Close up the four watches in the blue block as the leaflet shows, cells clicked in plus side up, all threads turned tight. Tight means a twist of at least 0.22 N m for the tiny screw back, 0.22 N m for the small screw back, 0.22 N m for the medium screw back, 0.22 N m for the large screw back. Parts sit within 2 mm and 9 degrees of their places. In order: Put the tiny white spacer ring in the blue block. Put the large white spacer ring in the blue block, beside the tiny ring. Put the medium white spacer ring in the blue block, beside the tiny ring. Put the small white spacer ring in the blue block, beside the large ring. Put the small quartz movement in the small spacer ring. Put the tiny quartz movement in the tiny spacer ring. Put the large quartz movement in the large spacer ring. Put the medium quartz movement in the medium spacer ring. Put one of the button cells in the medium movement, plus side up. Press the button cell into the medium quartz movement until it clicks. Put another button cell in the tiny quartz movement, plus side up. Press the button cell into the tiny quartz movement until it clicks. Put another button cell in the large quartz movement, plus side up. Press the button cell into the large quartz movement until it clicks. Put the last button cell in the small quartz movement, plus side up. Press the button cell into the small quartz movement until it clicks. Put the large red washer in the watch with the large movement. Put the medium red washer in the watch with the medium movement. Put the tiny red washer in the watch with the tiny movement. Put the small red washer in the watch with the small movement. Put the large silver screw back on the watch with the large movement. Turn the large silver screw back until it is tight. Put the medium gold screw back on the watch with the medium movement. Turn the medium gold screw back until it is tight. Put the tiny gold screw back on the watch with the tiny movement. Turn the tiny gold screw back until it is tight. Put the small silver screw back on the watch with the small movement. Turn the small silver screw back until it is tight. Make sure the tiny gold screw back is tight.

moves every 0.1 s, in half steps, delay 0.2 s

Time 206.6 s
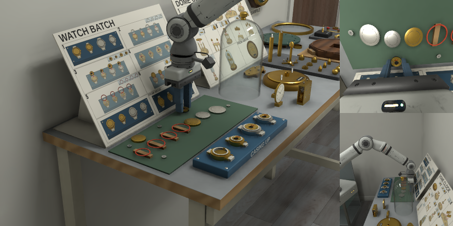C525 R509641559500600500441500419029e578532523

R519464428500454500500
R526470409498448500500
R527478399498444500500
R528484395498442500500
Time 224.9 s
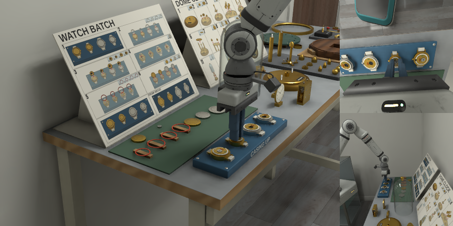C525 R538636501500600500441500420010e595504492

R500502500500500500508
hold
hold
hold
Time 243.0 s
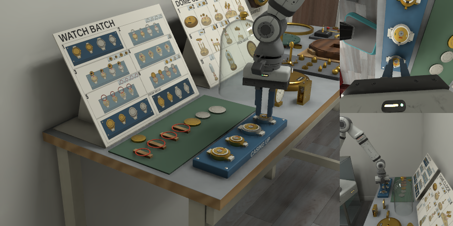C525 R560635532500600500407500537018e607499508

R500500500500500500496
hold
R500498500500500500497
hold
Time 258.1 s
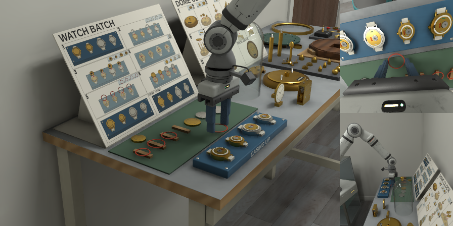C525 R529637520499600500434500425047e589510502

R570468491
R576490492
R569510493
R549522494500500498500
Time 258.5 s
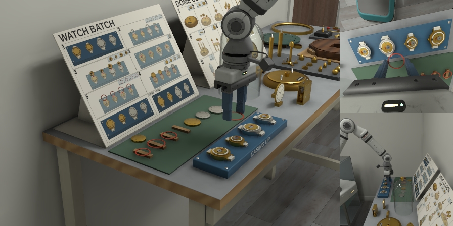C525 R540629518499600500434499425047e600502500

R529522498
R512514500
hold
hold
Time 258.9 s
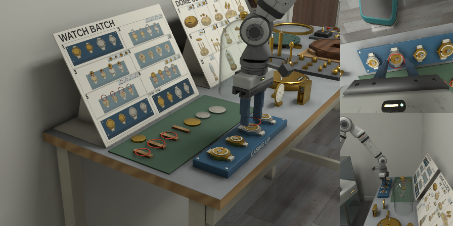C525 R549632517500600500434500425047e603500500

hold
R498508500495500495500
R496516501491500489500
R496518501493500491500
R498512500
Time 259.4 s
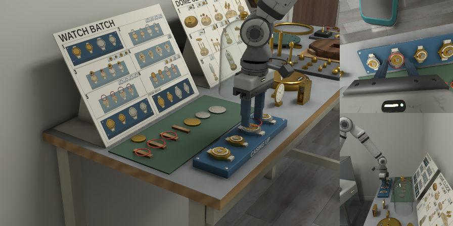C525 R550633517501600499434500425047e602500500

R504504499
R504502499502500502500
R502504500505500507500
R500504500509500509500
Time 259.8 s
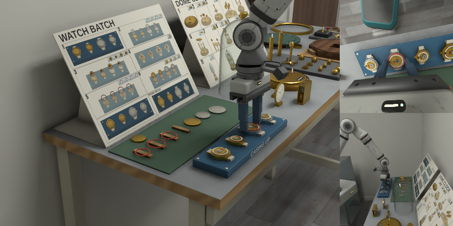C525 R549636517505600496434500425047e599503502

R500502500507500507500
hold
hold
R500500500500500500510
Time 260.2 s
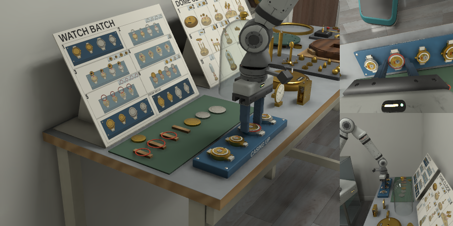C525 R549636517500600500434500425047e600502501

R500500500500500500507
hold
hold
hold
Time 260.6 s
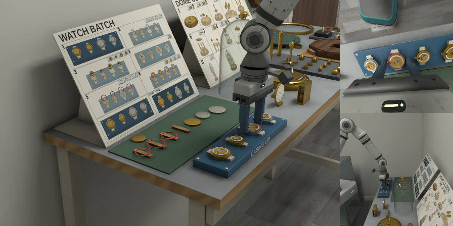C525 R549637517500600500434500425057e601502501

R500500500
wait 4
R500486500
R496476499500500500497
R474474495500508500500
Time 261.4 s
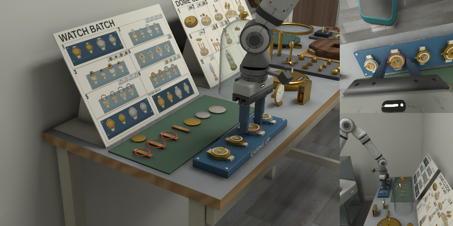C525 R549637517500600500434500425054e600502501

R449484489500516500500
R423492486500522500500
R407496484500524500500
R401498483500526500500
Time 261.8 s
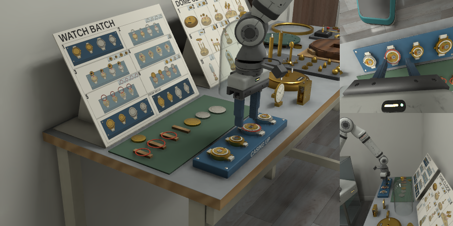C525 R544632517500600500430500429051e601501499

R400500481500526500500
R400504481500528500500
R400506481500528500500
R401510483500526502500
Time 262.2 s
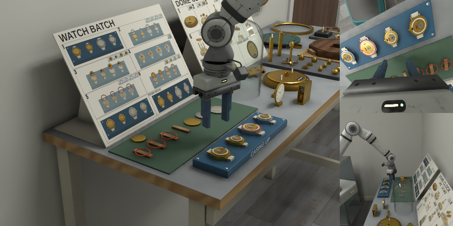C525 R524632514500600500418500443051e590509498

R403514484500526502500
R411518485500526502500
R421522486500524502500
R443522491500522502500
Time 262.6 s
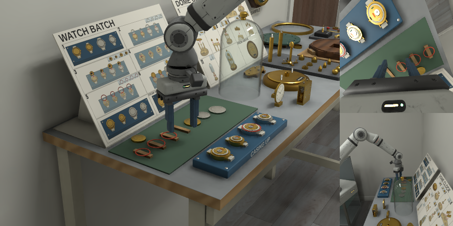C525 R504634510500600500408500460051e578521497

R465520493500518500500
R484512496
R494504499
R500500500500500502500
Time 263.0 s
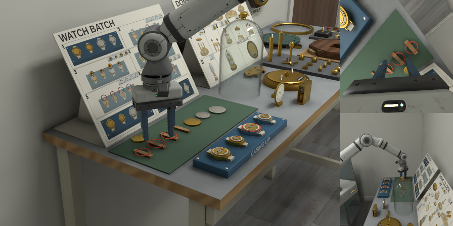C525 R491638508501600500403501475051e570532496

hold
hold
R500508500
R500516500
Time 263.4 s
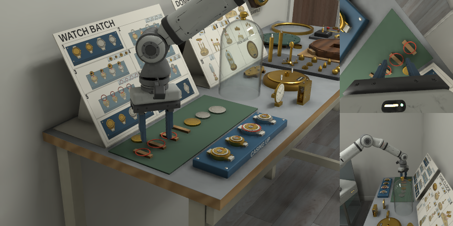C525 R490639508500600500403500477051e569533496

R500518500
R500512500
R500506500
hold
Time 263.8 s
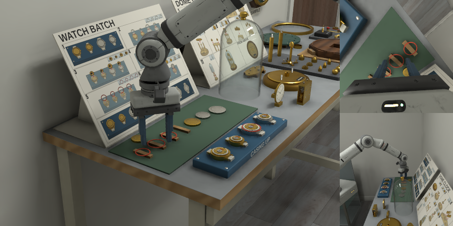C525 R490641508500600500403500476051e569534496

hold
R502500500500500500495
hold
R500500500500500500495
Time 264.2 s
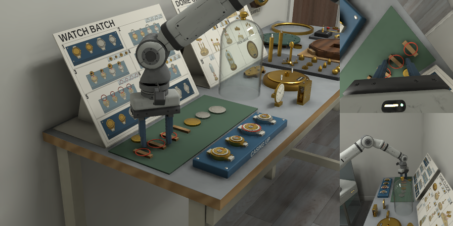C525 R490642508500600500403500476051e568534496

hold
R500500500500500500495
hold
hold
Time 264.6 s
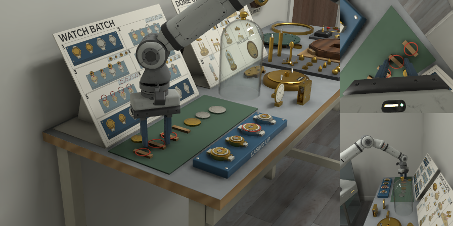C525 R490642508500600500403500476044e568534496

R500498500500500500505
hold
hold
R500500500
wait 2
R500488500
R504474499
R520460488
R541456477
R567462462
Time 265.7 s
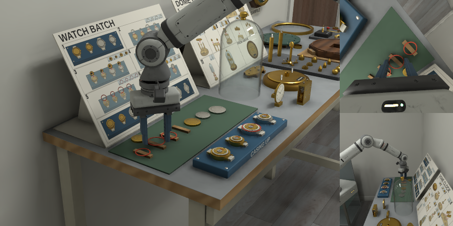C525 R490641508500600500403500476043e569533496

R587470453
R598482446
R598490444
R591498447
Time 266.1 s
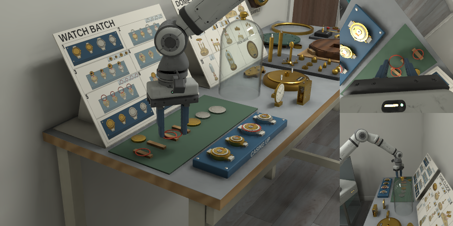C525 R503632501499600500403499476043e578520492

R580504456
R561508467
R541510477
R520506488
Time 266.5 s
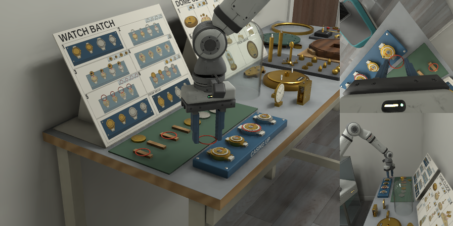C525 R519631491499600500403499476043e589509486

hold
R500500500
hold
R500502500
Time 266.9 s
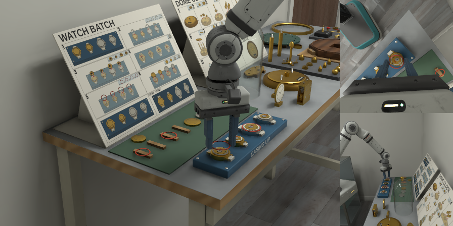C525 R527633487500600500403500476043e591507485

R500510500494500497500
R500518502488500496500
R498518502488500498500
R500510500
R500504498502500500500
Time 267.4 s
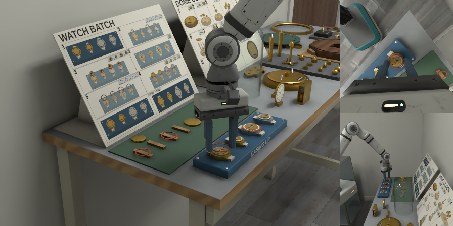C525 R527634487501600497403500476043e589508486

R500502498506500501500
R500502498508500501500
R500502500510500503500
R500502500508500503500
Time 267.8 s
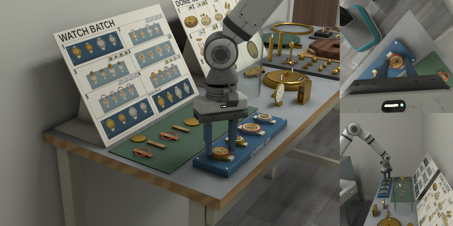C525 R527637487501600495403500477043e589509486

hold
hold
R500502500500500500510
R500502500500500500507
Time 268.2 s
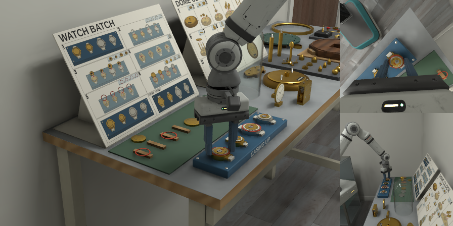C525 R527637487500600500403500476043e589509485

hold
hold
hold
hold
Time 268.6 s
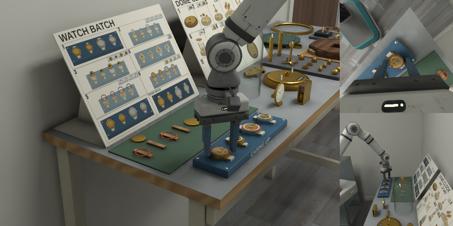C525 R527637487500600500403500476051e589509485

R500486500
R498476502500498500495
R477474505500490500500
R454482510500480500500
R428490515500470500500
